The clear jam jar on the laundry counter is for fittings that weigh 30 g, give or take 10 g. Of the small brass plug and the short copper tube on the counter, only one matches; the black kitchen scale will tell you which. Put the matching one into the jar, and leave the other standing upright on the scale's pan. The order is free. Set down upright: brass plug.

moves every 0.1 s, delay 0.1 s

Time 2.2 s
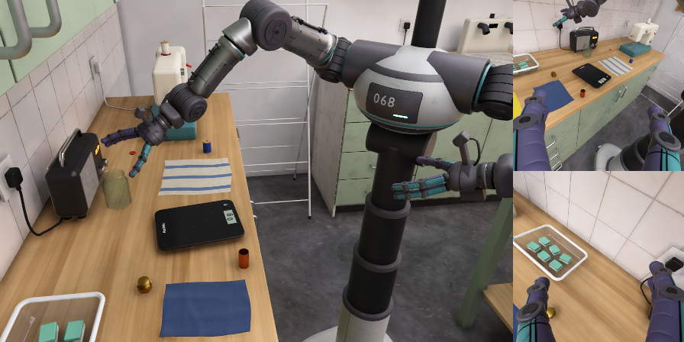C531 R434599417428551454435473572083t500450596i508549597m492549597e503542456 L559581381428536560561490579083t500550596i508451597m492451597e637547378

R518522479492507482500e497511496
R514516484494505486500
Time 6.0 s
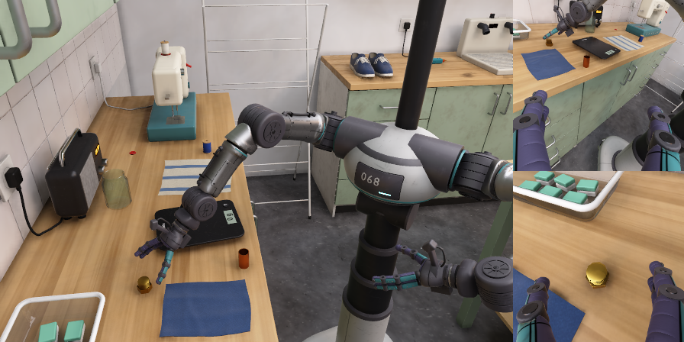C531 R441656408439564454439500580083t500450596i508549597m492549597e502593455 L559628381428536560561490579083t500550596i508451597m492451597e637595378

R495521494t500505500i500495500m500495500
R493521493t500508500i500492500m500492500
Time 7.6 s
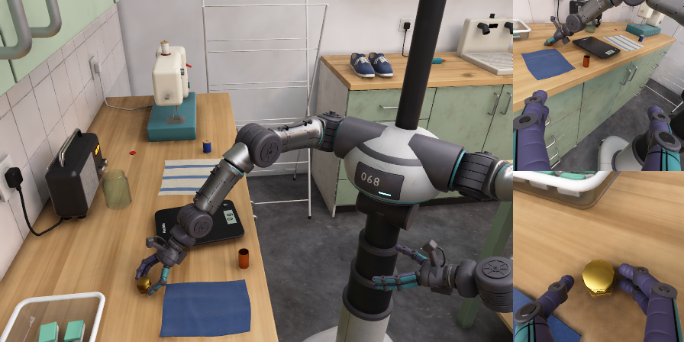C531 R439665405439564454439500580034t500475596i508520597m492520597e500604452 L559629381428536560561490579083t500550596i508451597m492451597e637595378

Rt500506500i500495500m500495500
Rt500503499i500497499m500496499
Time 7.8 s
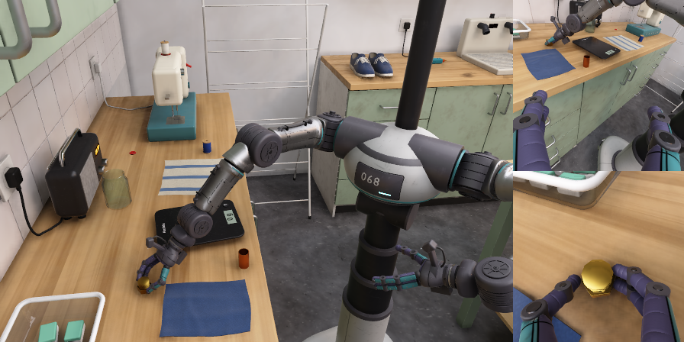C531 R439665405439564454439500580025t500481596i508517597m492518597e500604452 L559629381428536560561490579083t500550596i508451597m492451597e637595378

Rt500510496i500491497m500488496
Rt500518493i500486495m500483494
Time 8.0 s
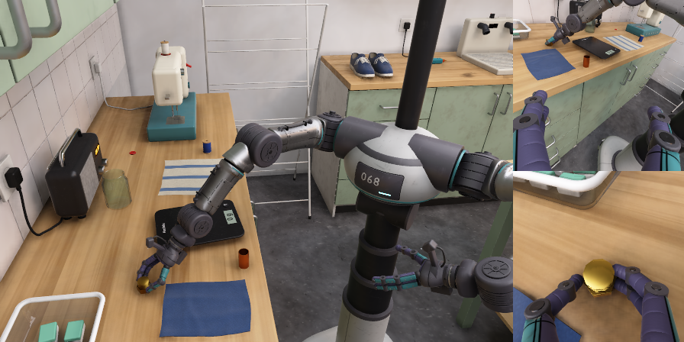C531 R439665405439564454439500580025t500480596i508516597m492518597e500604452 L559629381428536560561490579083t500550596i508451597m492451597e637595378

Rt500520491i500485494m500482493
Rt500517494i500488496m500484495
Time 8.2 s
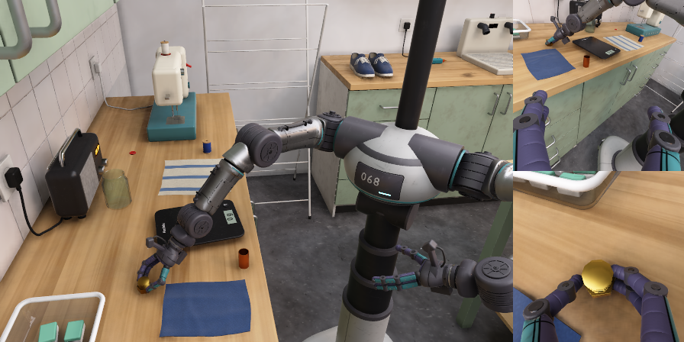C531 R439665405439564453439500580019t500484595i508513596m492516596e500604452 L559629381428536560561490579083t500550596i508451597m492451597e637595378

Rt500517493i500488495m500483493
Ri500487495m500482493
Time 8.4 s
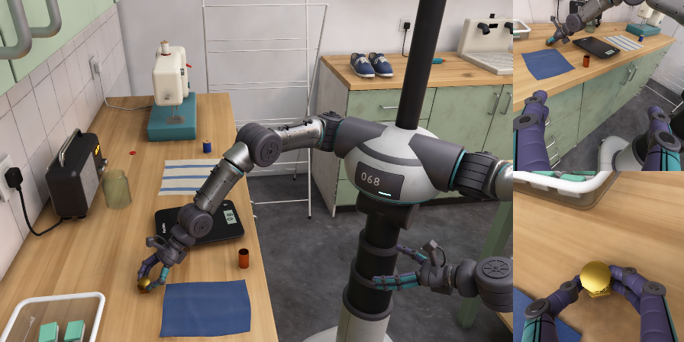C531 R439665405439564453439500580019t500484595i508513596m492515596e500604452 L559629381428536560561490579083t500550596i508451597m492451597e637595378

hold
hold
R501488504500502500500
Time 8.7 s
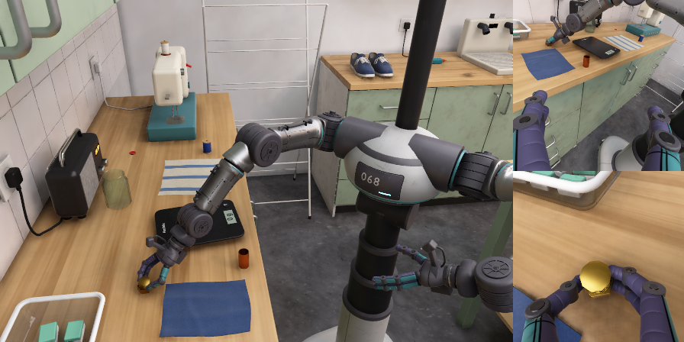C531 R439665405439564453439500580019t500484595i508513596m492515596e500604452 L559629381428536560561490579083t500550596i508451597m492451597e637595378

R503476509500504500500
R508471520500506500500
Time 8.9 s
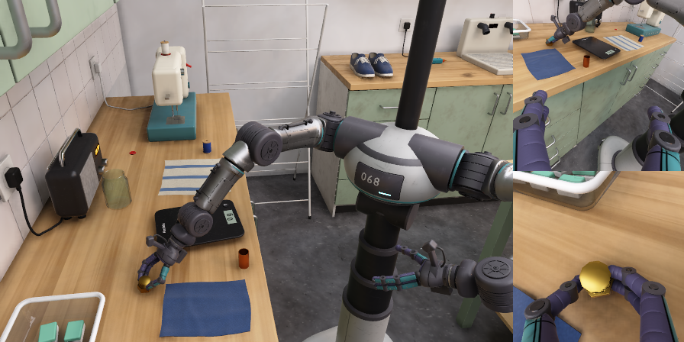C531 R439661406438564455441500581018t500484595i508512596m492515596e501598452 L559629381428536560561490579083t500550596i508451597m492451597e637595378

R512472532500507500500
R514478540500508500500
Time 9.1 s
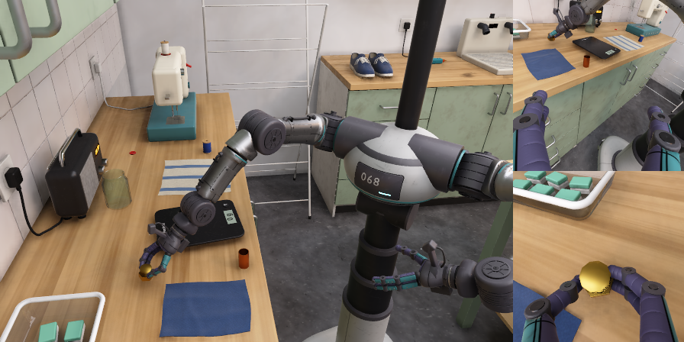C531 R441655412436564458445500584018t500484595i508512596m492515596e504589455 L559629381428536560561490579083t500550596i508451597m492451597e637595378

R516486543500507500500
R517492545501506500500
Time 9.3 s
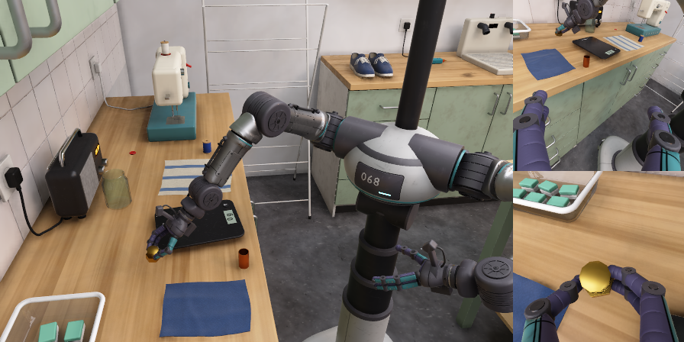C531 R444651421433564462450500587018t500484595i508512596m492515596e506581459 L559629381428536560561490579083t500550596i508451597m492451597e637595378

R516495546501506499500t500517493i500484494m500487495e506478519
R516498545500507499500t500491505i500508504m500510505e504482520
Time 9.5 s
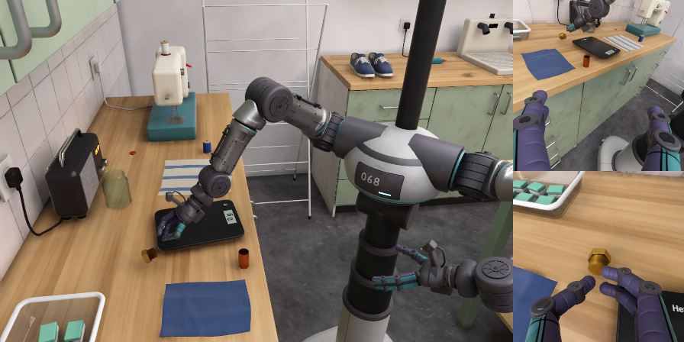C531 R448649431432564465454500589000t500497590i508503592m492501591e507576464 L559629381428536560561490579083t500550596i508451597m492451597e637595378

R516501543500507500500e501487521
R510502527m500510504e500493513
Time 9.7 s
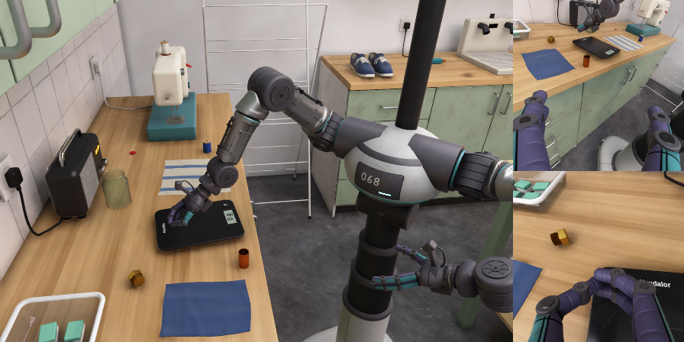C531 R451649441430564469459500591000t500494593i508505594m492505594e507573468 L559629381428536560561490579083t500550596i508451597m492451597e637595378

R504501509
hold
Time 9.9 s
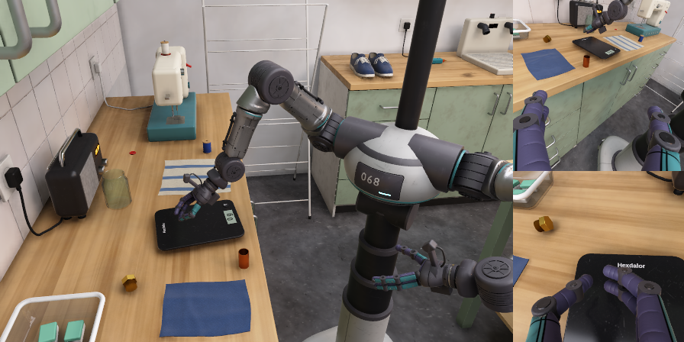C531 R453649446429564470461500592012t500488595i508511597m492511596e507573470 L559629381428536560561490579083t500550596i508451597m492451597e637595378

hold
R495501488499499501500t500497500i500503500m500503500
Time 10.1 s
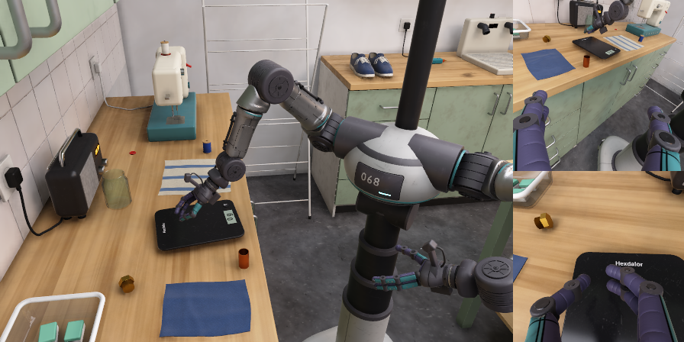C531 R453649446430564470461500592014t500487596i508512597m492512597e507573470 L559629381428536560561490579083t500550596i508451597m492451597e637595378

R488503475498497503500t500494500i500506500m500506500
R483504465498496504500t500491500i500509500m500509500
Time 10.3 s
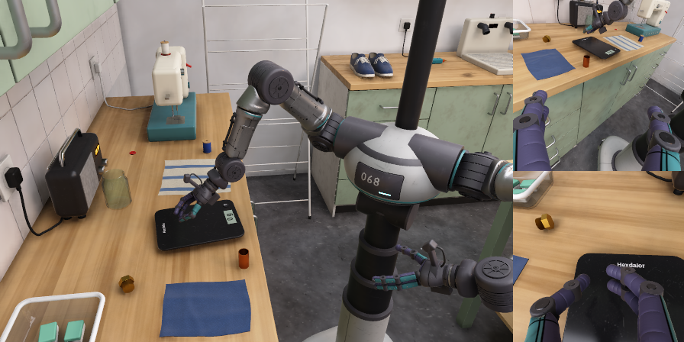C531 R451650442429563468460500591016t500486596i508513597m492513597e506575467 L559629381428536560561490579083t500550596i508451597m492451597e637595378

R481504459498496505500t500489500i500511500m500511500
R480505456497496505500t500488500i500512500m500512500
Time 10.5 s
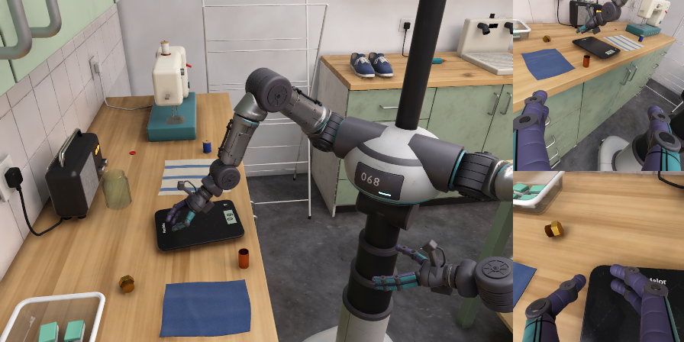C531 R447651434428560465457500590027t500480596i508519597m492519597e505580462 L559629381428536560561490579083t500550596i508451597m492451597e637595378

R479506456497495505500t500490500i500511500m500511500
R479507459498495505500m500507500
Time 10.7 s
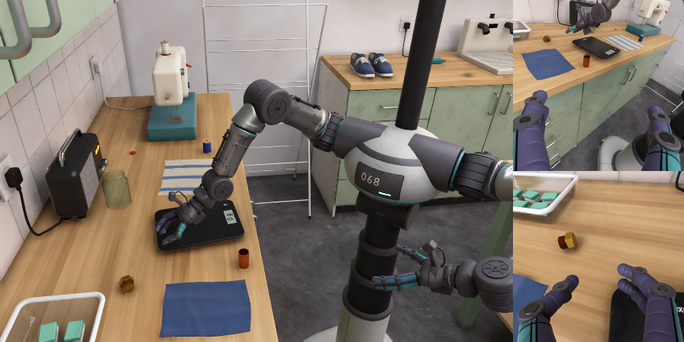C531 R443652424427557462454501589041t500473596i508525597m492525597e504586457 L559629381428536560561490579083t500550596i508451597m492451597e637595378

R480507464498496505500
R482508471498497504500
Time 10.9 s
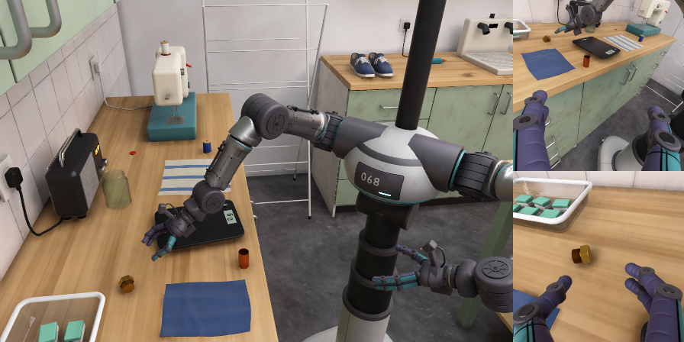C531 R438654415427553458450500587049t500469596i508530597m492530597e503593453 L559629381428536560561490579083t500550596i508451597m492451597e637595378

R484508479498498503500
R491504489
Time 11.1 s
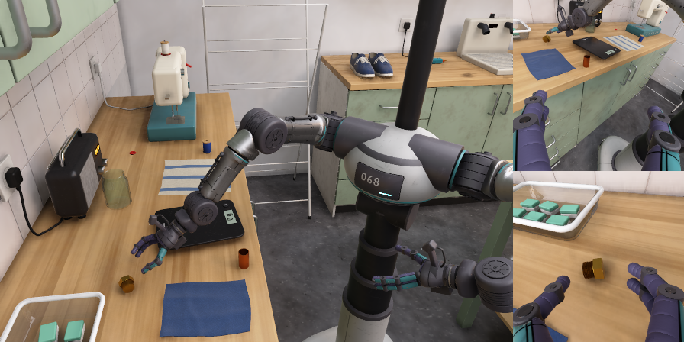C531 R434656409426551456449500586050t500469596i508531597m492530597e502600451 L559629381428536560561490579083t500550596i508451597m492451597e637595378

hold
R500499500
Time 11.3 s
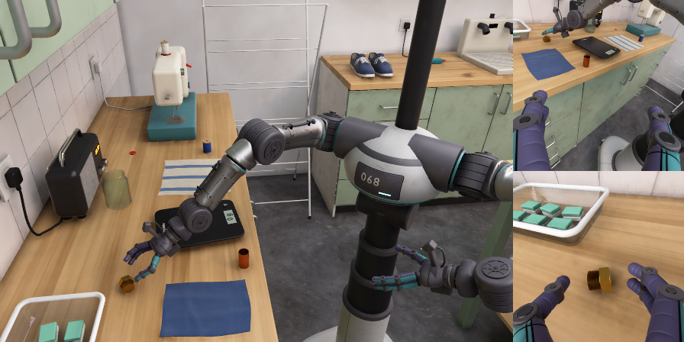C531 R433656407426550455448500586050t500469596i508531597m492530597e502602451 L559629381428536560561490579083t500550596i508451597m492451597e637595378

hold
R499501500t500502500i500499500m500498500
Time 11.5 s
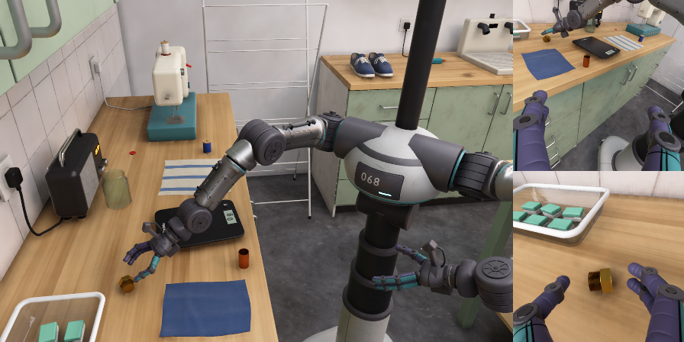C531 R433656407426550455448500586050t500469596i508531597m492530597e502602451 L559629381428536560561490579083t500550596i508451597m492451597e637595378

R497506499t500503500
R495512498t500510500i500493500m500493500
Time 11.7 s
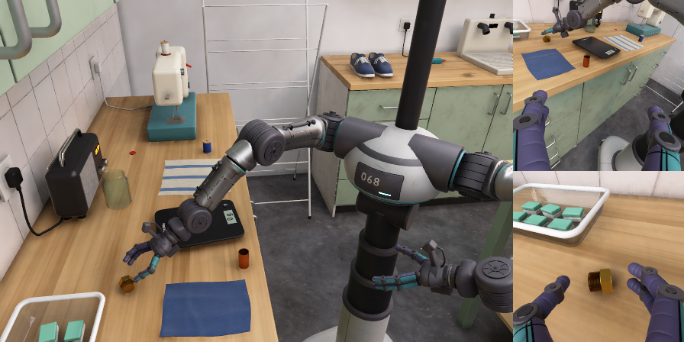C531 R433657407426550455448500586049t500470596i508531597m492530597e502603451 L559629381428536560561490579083t500550596i508451597m492451597e637595378

R494515497t500501500i500498500m500499500
R494514497
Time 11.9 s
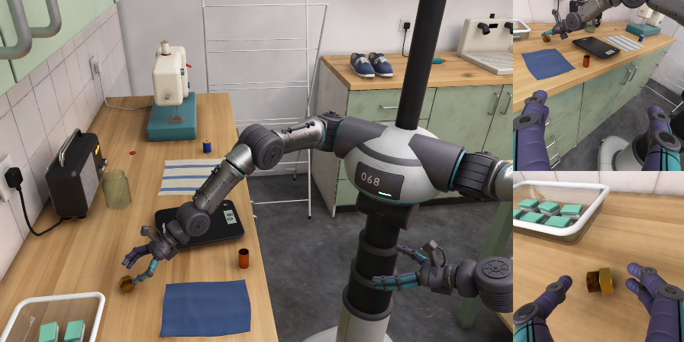C531 R431660406426550455449500586042t500474596i508528597m492527597e501608450 L559629381428536560561490579083t500550596i508451597m492451597e637595378

R495512497
R496510498
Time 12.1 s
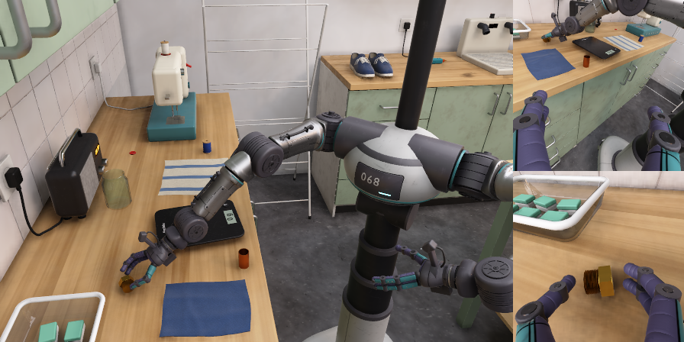C531 R430663405426550455449500586044t500472596i508528597m492527597e501613450 L559629381428536560561490579083t500550596i508451597m492451597e637595378

hold
R500501500
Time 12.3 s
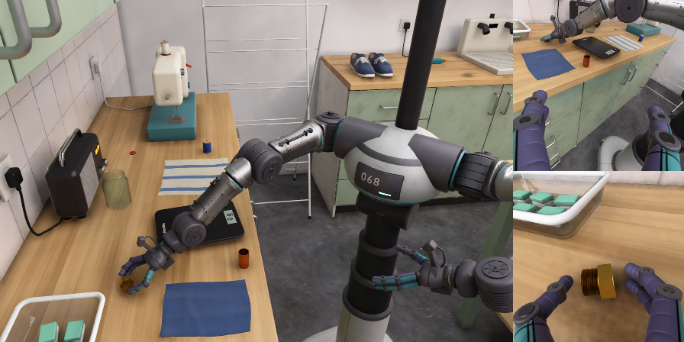C531 R429665405426550455448500586045t500471596i508528597m492528597e501615451 L559629381428536560561490579083t500550596i508451597m492451597e637595378

hold
hold
R500500500t500502500i500498500m500498500
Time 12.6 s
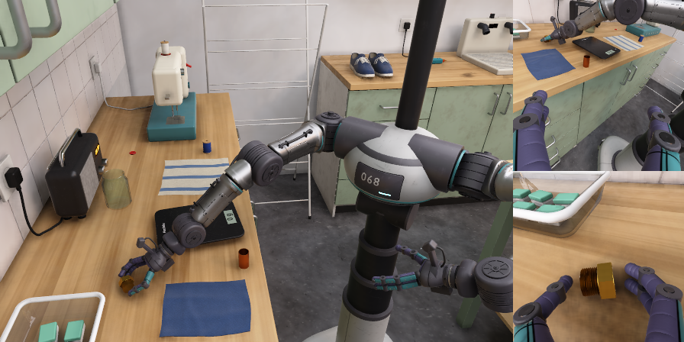C531 R429665405426550455449500586045t500472596i508528597m492528597e501615450 L559629381428536560561490579083t500550596i508451597m492451597e637595378

Rt500505500i500495500m500495500
Rt500508500i500492500m500491500
Rt500511500i500489500m500489500
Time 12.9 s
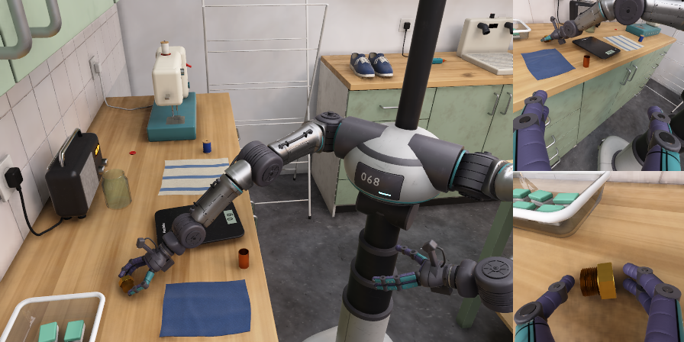C531 R429665405426550455449500586037t500475596i508524597m492524597e501615450 L559629381428536560561490579083t500550596i508451597m492451597e637595378

Rt500511500i500488500m500489500
Rt500505499i500495499m500496499
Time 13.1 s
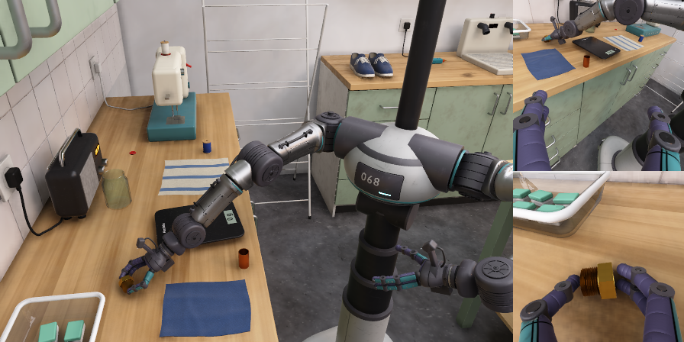C531 R429665405426550455448500586026t500481596i508518597m492519597e501615450 L559629381428536560561490579083t500550596i508451597m492451597e637595378

Rt500511496i500492497m500491497
Rt500519492i500487495m500485495
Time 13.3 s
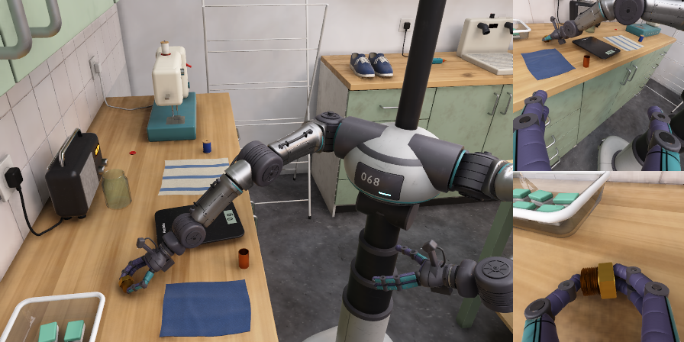C531 R429665405426550455449500586024t500482596i508517597m492518597e501615450 L559629381428536560561490579083t500550596i508451597m492451597e637595378

Rt500520492i500486495m500484495
Rt500520491i500485494m500483494
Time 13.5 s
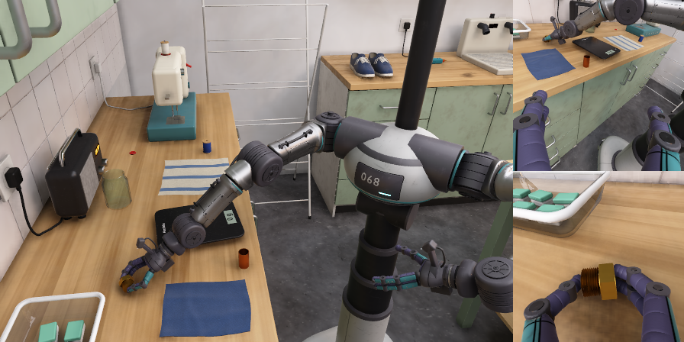C531 R429665405426550455448500586023t500483596i508517596m492518596e501615450 L559629381428536560561490579083t500550596i508451597m492451597e637595378

hold
hold
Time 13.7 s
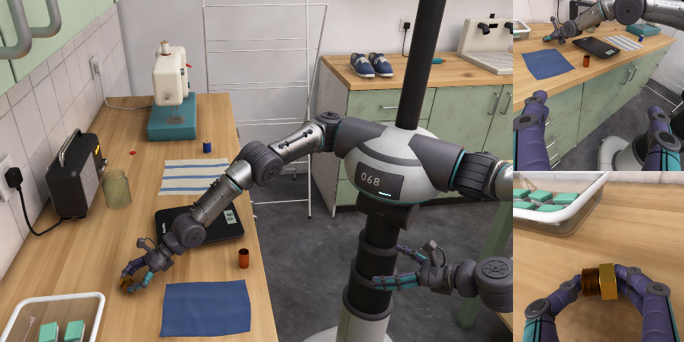C531 R429665405426550455449500586023t500483595i508517596m492518596e501615450 L559629381428536560561490579083t500550596i508451597m492451597e637595378

R503486503500504500500
R506473509500507500500
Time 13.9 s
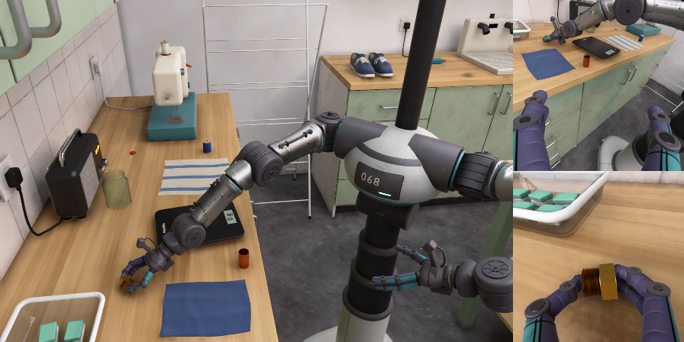C531 R430663405425550457451500587023t500483595i508517596m492518596e502612449 L559629381428536560561490579083t500550596i508451597m492451597e637595378

R512470521500510500500
R519474532500511500500e518453494
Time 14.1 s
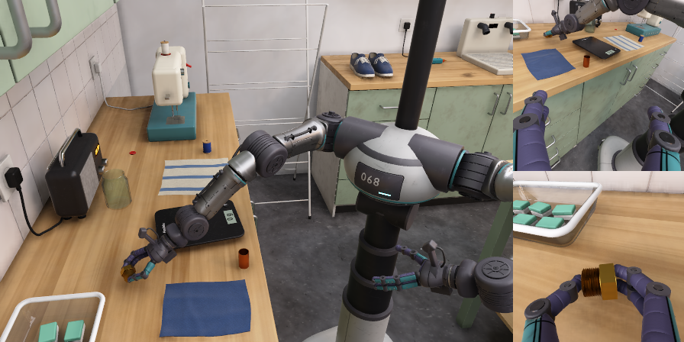C531 R432656409422550463457500590022t500483595i508517596m492518596e505602448 L559629381428536560561490579083t500550596i508451597m492451597e637595378

R523481540500511500500
R525489543500511500500
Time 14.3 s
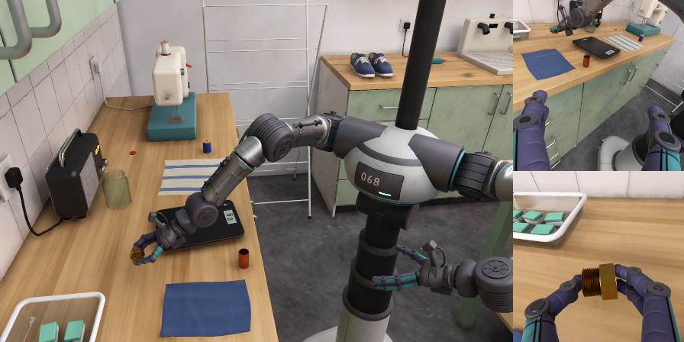C531 R437652418419550469465500594022t500483595i508517596m492518596e509592448 L559629381428536560561490579083t500550596i508451597m492451597e637595378

R526495544501511499500
R526498544501510499500
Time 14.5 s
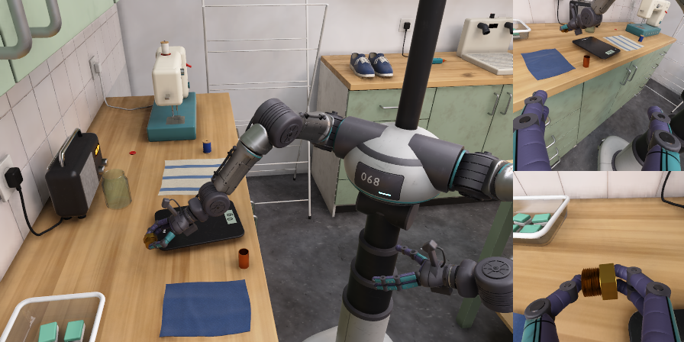C531 R442650428417550476473500596022t500483595i508517596m492518596e512586449 L559629381428536560561490579083t500550596i508451597m492451597e637595378

R525500544500510500500e509482506
R525502544500510500500e507487505
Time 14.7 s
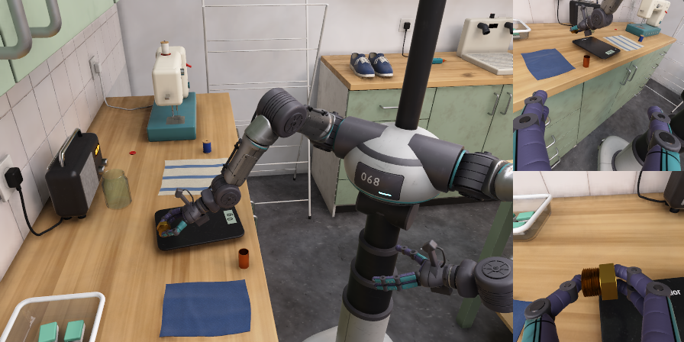C531 R448650438415550483480500598022t500483595i508517596m492518596e513582450 L559629381428536560561490579083t500550596i508451597m492451597e637595378

R525505542501509500500e503491505
R523509540500509499500e498497504
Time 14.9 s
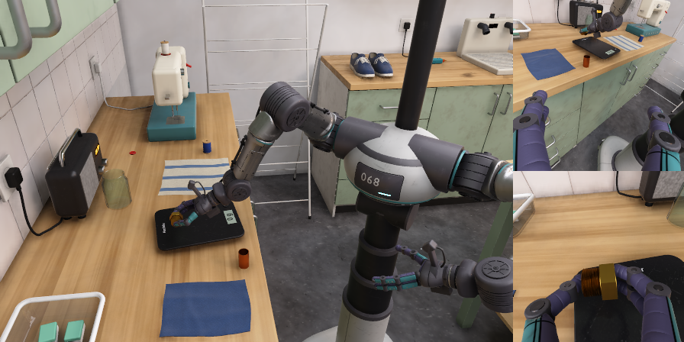C531 R453651447414550489487500599022t500483595i508517596m492518596e514580452 L559629381428536560561490579083t500550596i508451597m492451597e637595378

R518514532500508499500e493505501
R513519522500506500500
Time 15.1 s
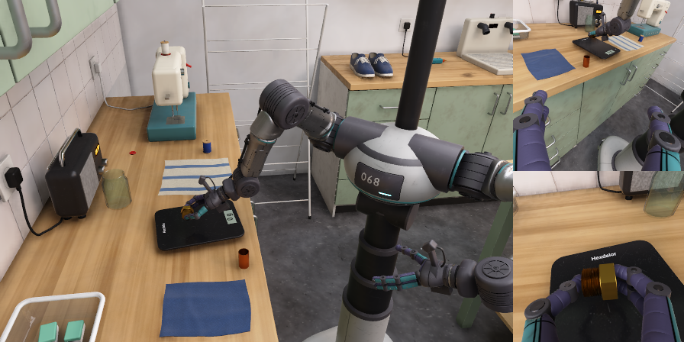C531 R457654455414550494493500600022t500483595i508517596m492518596e513580452 L559629381428536560561490579083t500550596i508451597m492451597e637595378

R507519511
R502515504500502500500
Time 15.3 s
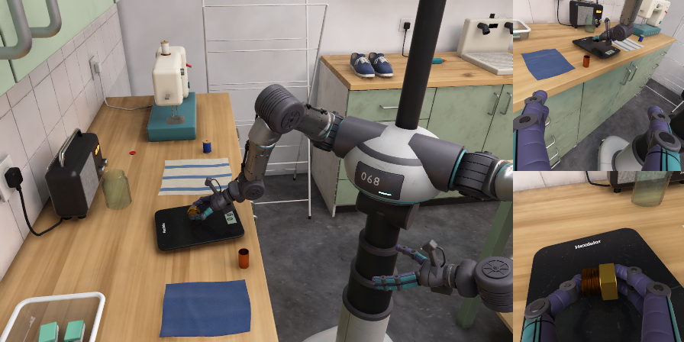C531 R459659458414550496496500600022t500483595i508517596m492518596e510584451 L559629381428536560561490579083t500550596i508451597m492451597e637595378

R500508501
hold
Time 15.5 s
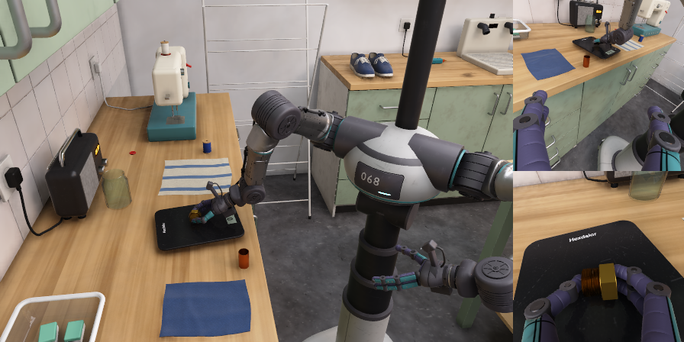C531 R459661458414550497497500600022t500483595i508517596m492518596e509586451 L559629381428536560561490579083t500550596i508451597m492451597e637595378

hold
hold
R500499500500499500500t500510497i500492498m500491498
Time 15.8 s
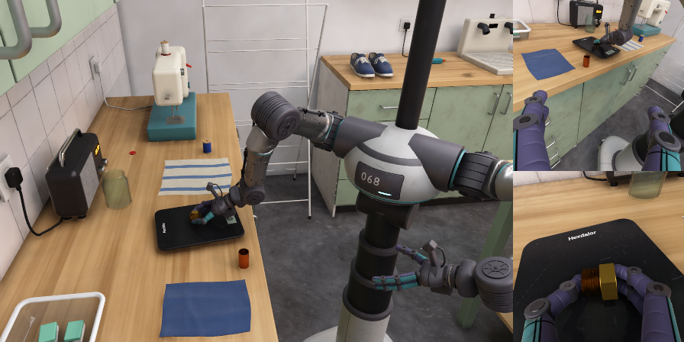C531 R459661458414550497497500600022t500483595i508517596m492518596e509586451 L559629381428536560561490579083t500550596i508451597m492451597e637595378

Rt500501500i500499500m500499500
R500499500500499500500t500499500i500501500m500501500
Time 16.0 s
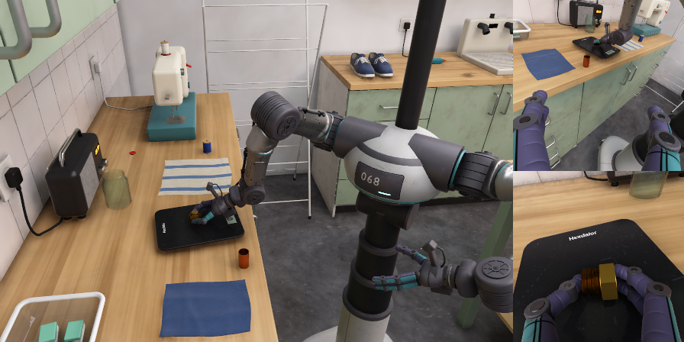C531 R459661458414550496496500600024t500482596i508517597m492518597e509586451 L559629381428536560561490579083t500550596i508451597m492451597e637595378

R501497500501499500500
R501487500503497498500t500500499i500501500m500501500
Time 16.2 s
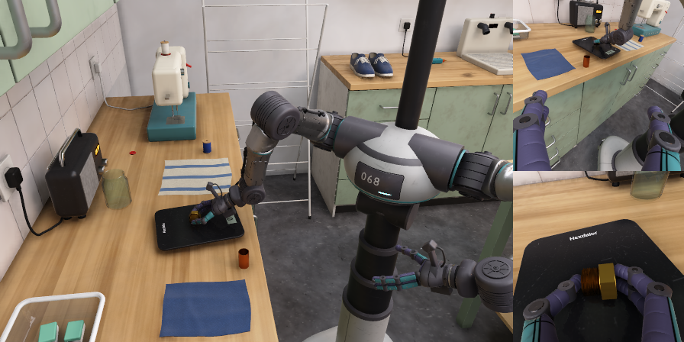C531 R459660458414550496495500600026t500481596i508519597m492519597e509585451 L559629381428536560561490579083t500550596i508451597m492451597e637595378

R500477500505495495500t500499500i500501500m500501500
R499480501507492493500t500495500i500505500m500504500
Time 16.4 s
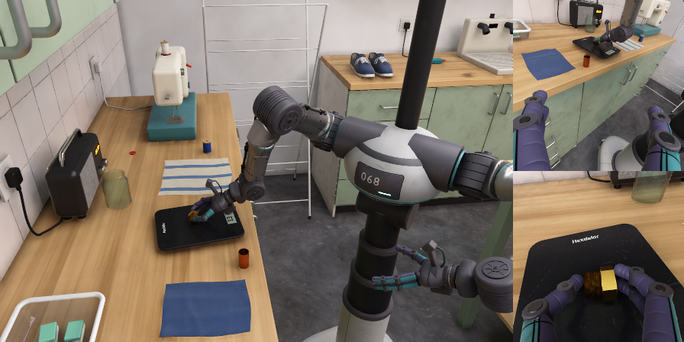C531 R459655458416553495491496600027t500481595i508519597m492520597e512580453 L559629381428536560561490579083t500550596i508451597m492451597e637595378

R500490501509490491500t500491500i500508500m500508500
R500496500511489490500t500489500i500511500m500511500
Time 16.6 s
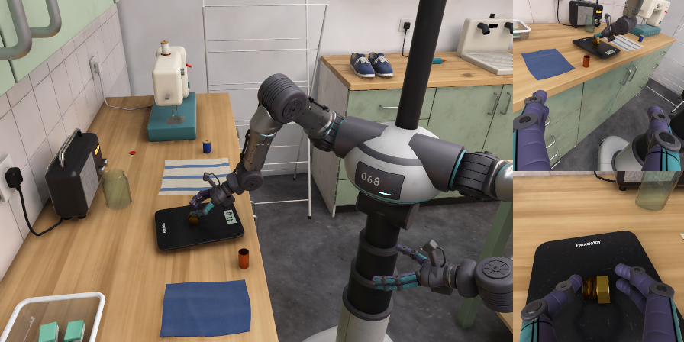C531 R459653458420559492483490598034t500477596i508522597m492523597e513576456 L559629381428536560561490579083t500550596i508451597m492451597e637595378

R499497500511489490500m500508500
R499497501510489490500
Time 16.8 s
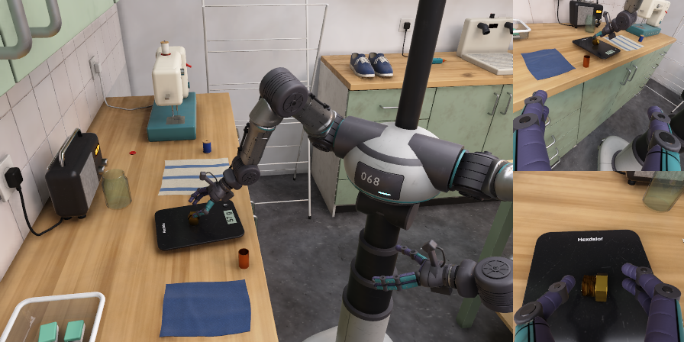C531 R459652458426566491474483595046t500471596i508529597m492529597e514573458 L559629381428536560561490579083t500550596i508451597m492451597e637595378

R499497501510489490500
R500498500511488490500
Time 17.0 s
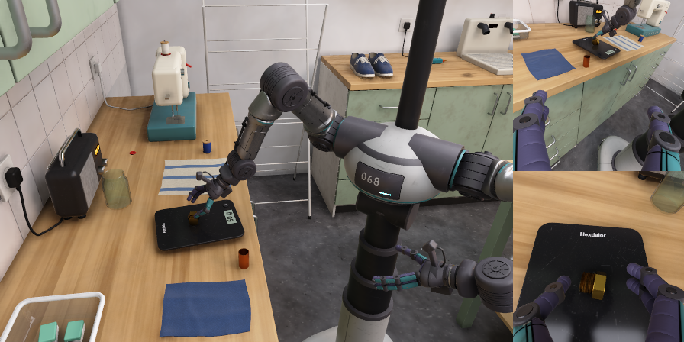C531 R459652458432572490464478591049t500469596i508530597m492530597e514571461 L559629381428536560561490579083t500550596i508451597m492451597e637595378

R500498500511488490500
R499498500510489490500
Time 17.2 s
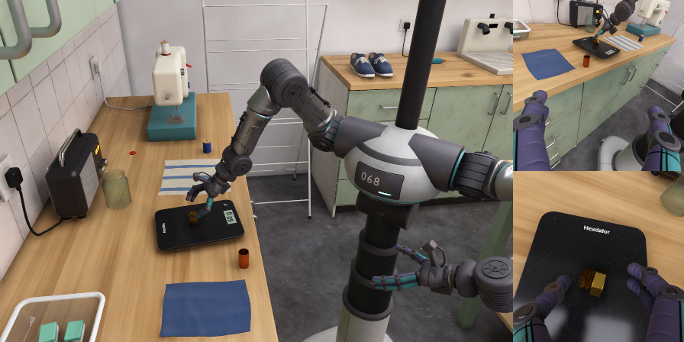C531 R459652458438578491454474585050t500469596i508531597m492530597e514570463 L559629381428536560561490579083t500550596i508451597m492451597e637595378

R499499500510489490500
R499499500510489490500
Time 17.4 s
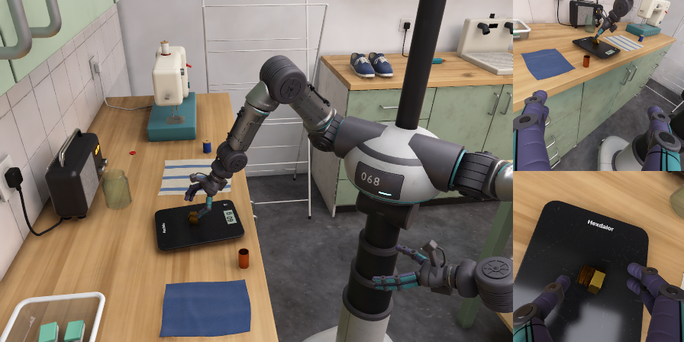C531 R459652458445583492445471578050t500469596i508531597m492530597e513569465 L559629381428536560561490579083t500550596i508451597m492451597e637595378

R499499500510489490500
R500499500511489490500
